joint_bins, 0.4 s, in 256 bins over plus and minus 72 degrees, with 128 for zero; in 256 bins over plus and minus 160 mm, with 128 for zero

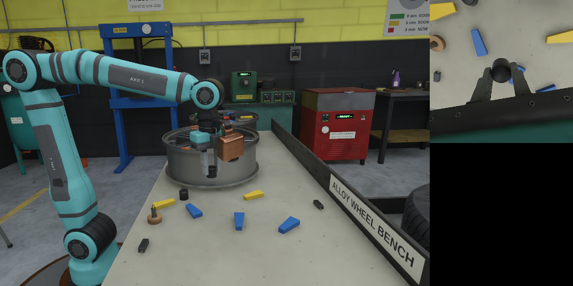R joints 69 -13 116 0 76 48, 221 -431 144, -1 -1 -100, 89 -46 0, 31. Base. Camera -382 -809 435, 82 49 -28, 51 -86 -3

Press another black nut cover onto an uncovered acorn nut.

110 124 122 128 138 134 3 128 128 128
